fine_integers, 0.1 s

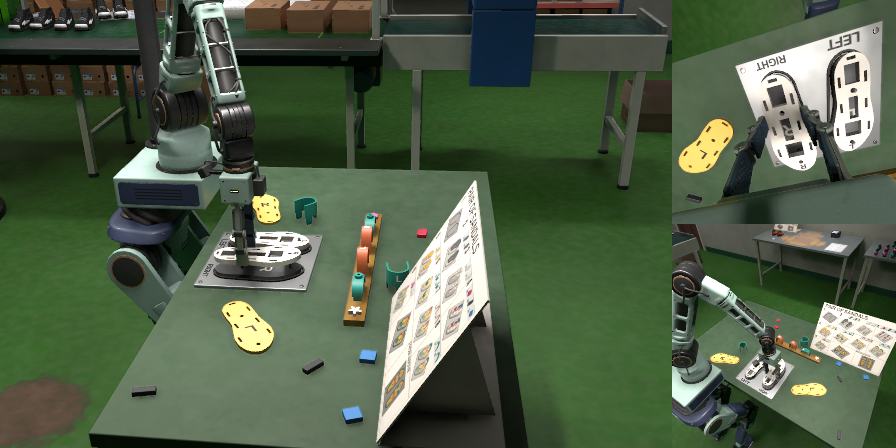R 249 -301 885, 0 0 -100, -1 100 0, 56. Base. Camera 642 -1670 1616, -13 89 -43, 99 13 -3
24873,-30136,88544,-97,31409,23,5646,0,0,0

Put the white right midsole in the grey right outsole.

24873,-30136,88344,-102,31405,23,4638,3,-8,0
